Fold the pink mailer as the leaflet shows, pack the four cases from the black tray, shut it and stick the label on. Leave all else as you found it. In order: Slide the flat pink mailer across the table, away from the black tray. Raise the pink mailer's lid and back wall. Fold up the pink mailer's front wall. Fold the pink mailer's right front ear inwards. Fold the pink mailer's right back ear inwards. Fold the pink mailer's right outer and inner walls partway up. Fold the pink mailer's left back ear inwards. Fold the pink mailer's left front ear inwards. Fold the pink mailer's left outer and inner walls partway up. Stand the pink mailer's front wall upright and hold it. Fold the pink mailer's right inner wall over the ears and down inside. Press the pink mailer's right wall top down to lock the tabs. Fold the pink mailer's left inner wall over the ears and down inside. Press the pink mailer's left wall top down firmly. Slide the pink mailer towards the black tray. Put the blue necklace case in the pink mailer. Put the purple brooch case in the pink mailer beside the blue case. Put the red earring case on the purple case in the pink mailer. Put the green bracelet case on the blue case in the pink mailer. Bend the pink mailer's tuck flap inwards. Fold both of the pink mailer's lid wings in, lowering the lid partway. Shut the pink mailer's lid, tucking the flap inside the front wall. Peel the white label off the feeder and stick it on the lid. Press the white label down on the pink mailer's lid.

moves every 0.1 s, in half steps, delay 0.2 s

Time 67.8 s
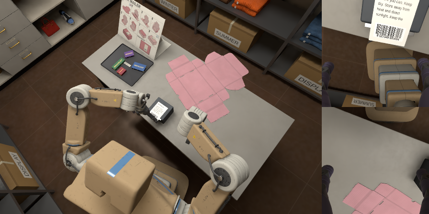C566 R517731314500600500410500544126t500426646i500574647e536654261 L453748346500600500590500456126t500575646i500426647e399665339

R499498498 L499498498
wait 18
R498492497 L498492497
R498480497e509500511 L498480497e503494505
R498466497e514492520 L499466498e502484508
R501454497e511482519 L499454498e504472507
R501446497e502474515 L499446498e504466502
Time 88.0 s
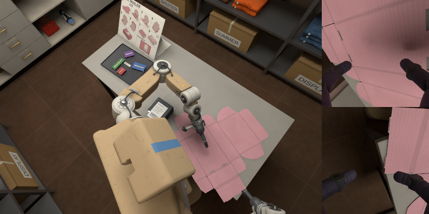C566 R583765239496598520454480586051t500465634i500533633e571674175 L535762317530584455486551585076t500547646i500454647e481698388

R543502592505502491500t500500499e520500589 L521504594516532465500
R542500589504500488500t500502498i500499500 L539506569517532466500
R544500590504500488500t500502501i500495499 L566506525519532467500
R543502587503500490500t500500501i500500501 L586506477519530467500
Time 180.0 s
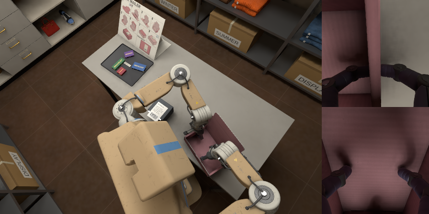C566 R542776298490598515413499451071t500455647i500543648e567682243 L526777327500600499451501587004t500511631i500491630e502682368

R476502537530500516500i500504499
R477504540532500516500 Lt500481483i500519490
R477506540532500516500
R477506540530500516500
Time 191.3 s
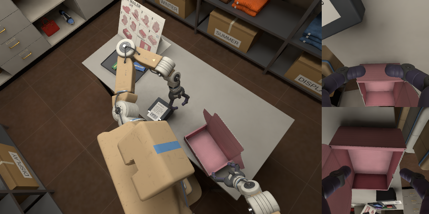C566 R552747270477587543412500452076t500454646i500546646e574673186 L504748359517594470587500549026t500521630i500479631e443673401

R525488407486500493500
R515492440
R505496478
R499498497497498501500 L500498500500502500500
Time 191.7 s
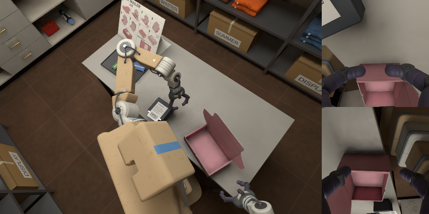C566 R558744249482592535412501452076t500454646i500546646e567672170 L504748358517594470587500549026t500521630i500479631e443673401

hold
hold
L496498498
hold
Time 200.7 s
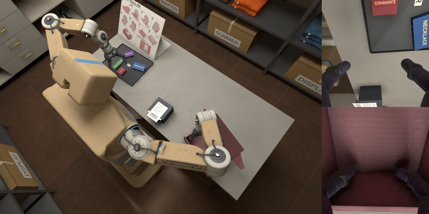C566 R529774325498600503411500454064t500459646i500540647e532681275 L409748434525594477567500575080t500549646i500452647e338672454

R518498598511532503500
R513496595514528503500
R504496592513518502500
R495498593513508502500e494504563
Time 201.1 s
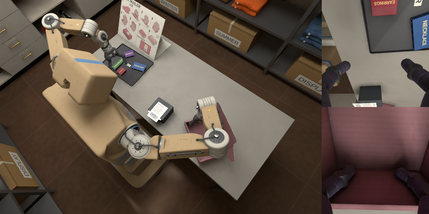C566 R532774346497600508403499476064t500459646i500540647e534681292 L409748434525594477567500574080t500549646i500452647e338672454

R478498587514492500500e488502561
R464496584514478500500
R452496581513472502500
R445498579513470505500
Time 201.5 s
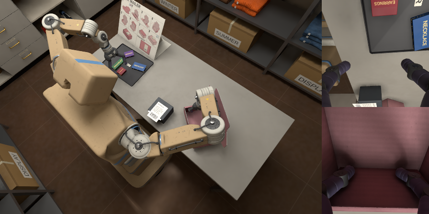C566 R531774367496598517402499481064t500459646i500540647e532683305 L409748434525594477567500575080t500549646i500452647e338673454

R440498576513470505500
R437498573513470505500
R434496570513470505500
R433498566511474506500
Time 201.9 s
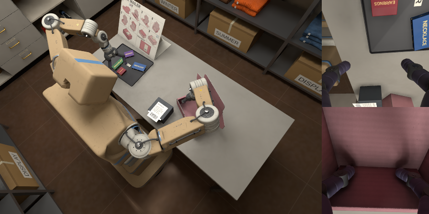C566 R519774384489596524408499460064t500459646i500540647e529684317 L409748434525594477567500574080t500549646i500452647e338673454

R432498565511478506500
R429498564513478507500
R429498562510480507500e460512554
R430498560510484507500e458508551
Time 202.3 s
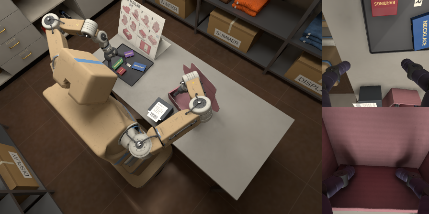C566 R505774400480594529418500443064t500459646i500540647e523687329 L409748434525594477567500574080t500549646i500452647e338673454

R429498559510486507500
R428498557511488509500
R429498556511490509500
R429498556511490509500 L501498499
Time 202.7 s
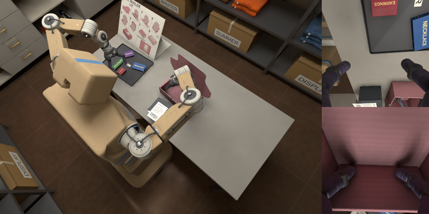C566 R489774414471590531426499432064t500459646i500540647e514689340 L409748434525594477567500574080t500549646i500452647e338673454

R430498557510494507500 L511504509501496501500
R433496558508498509500 L519510520503492503500
R438498551508500509500 L522512526503490503500
R451498541510502507500 L522512526503490503500
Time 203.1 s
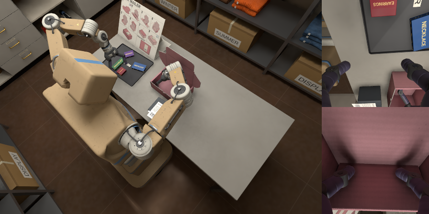C566 R474774427463586535431500427064t500459646i500540647e503694349 L410749435525594477566500575080t500549646i500452647e339673454

R464498529510502507500 L522512523504488504500
R478490515510500507500 L523512525504488504500
R505460490 L523512528504490504500
R529424470500500500500 L522512526503490503500
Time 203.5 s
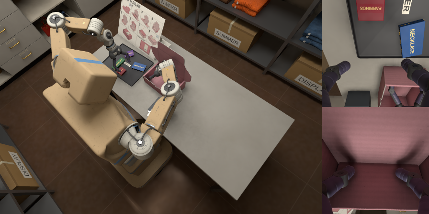C566 R462774437457581540431500427064t500459646i500540647e493698355 L415752442524595481560501580080t500549646i500452647e345673456

R539406457496500496500 L523510525503490503500
R541406453493500493500 L522512526504488504500
R547426442490500493500 L520512527506488503500
R557450429490500493500 L522512526504490502500
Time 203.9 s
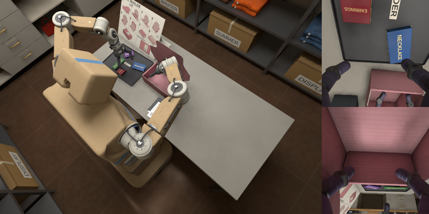C566 R466762434457580541431501428064t500459646i500540647e503690350 L420755448522596484554501584080t500549646i500452647e352673457

R565470420492498494500 L523512525503490503500e537500501
R568480414492498494500 L523510525504490504500e537500501
R568484411493498493500e547470436 L522510526504490504500e538502500
R565486411493500493500 L519510523503490503500e533504500
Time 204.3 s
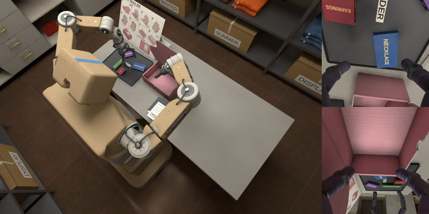C566 R478750420462585537431500428064t500459646i500540647e514680339 L425759454521597488547501588080t500549646i500452647e358673457

R566486413492500494500 L511506514
R568486411490500493500
R568488411490498493500
R565492411492498494500 L500496497
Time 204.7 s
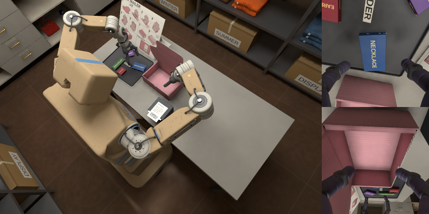C566 R493747402466588533431501428064t500459646i500540647e524674324 L429761460519598491541501591080t500549646i500452647e364674457

R565494411492500494500
R563494413490500493500
R563494413492500491500
R557494421493500493500e506484445
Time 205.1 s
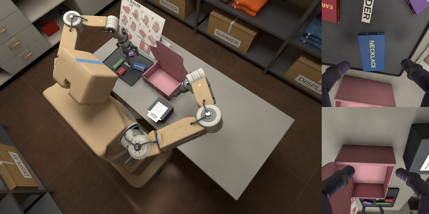C566 R507746383471591528431500428064t500459646i500540647e529671309 L429761460519598491541500591080t500549646i500452647e364674457

R535494450
R510496482
hold
hold
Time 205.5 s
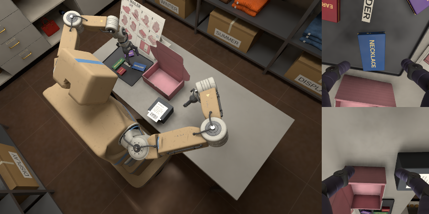C566 R519745368475594524431500428064t500459646i500540647e531669296 L429761460519598491541500591080t500549646i500452647e364674457

L506522489
L515548481500498500500
L519560482
L516558488
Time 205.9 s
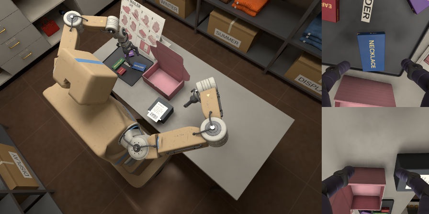C566 R519745368475594524431500428064t500459646i500540647e531669297 L429763459519598491541500591080t500549646i500452647e365675457

L509542492
L503524494501500499500
hold
hold
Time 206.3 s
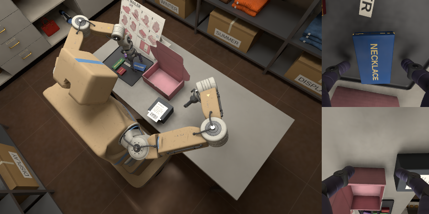C566 R519745368475594524431500428064t500459646i500540647e531669297 L433775456519598491540501592080t500549646i500452647e371682458

hold
L499498499
Lt500495500i500504500
hold
Li500505500
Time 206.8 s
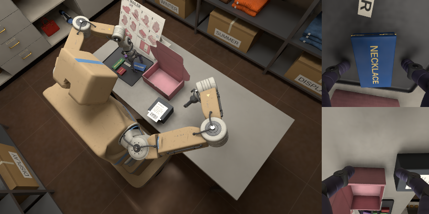C566 R519745368475594524431500428064t500459646i500540647e531669297 L433777456519598491540500592080t500549646i500452647e371683458

Lt500497500i500505500
Lt500496500i500505500
Lt500495500i500505500
Lt500495500i500505500
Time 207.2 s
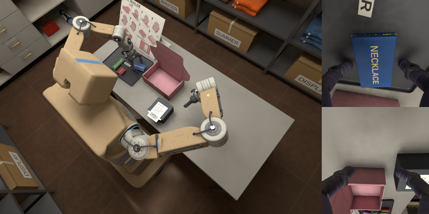C566 R519745368475594524431500428064t500459646i500540647e531669297 L433777456519598491540500592070t500543646i500457647e371683458

Lt500495500i500505500
Lt500495500i500505500
Lt500495500i500505500
Lt500495500i500505500
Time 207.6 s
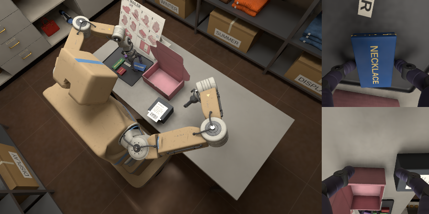C566 R519745368475594524431500428064t500459646i500540647e531669297 L433777456519598491540500592059t500537646i500462647e371683458

Lt500499500i500505500
Lt500495499i500508498
Lt500490498i500517496
L499496499t500484496i500524494
L499486499
L499468499t500483496i500523494
